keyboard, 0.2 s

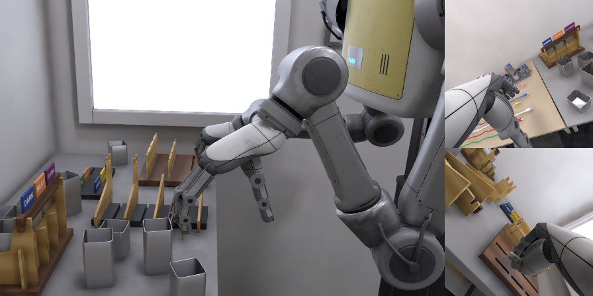R -35 487 1348, -30 91 30, -96 -28 -11, 1, tips 17 41 134, 25 58 136, 6 58 135, -11 47 60. L 16 299 598, 0 100 0, 97 0 23, 104, tips 9 10 133, 25 -112 135, 6 -113 135, -11 -113 131. Base. Camera 560, 1 31 95, 100 -4 0

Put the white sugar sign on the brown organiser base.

R> f7 s1 j1 x1
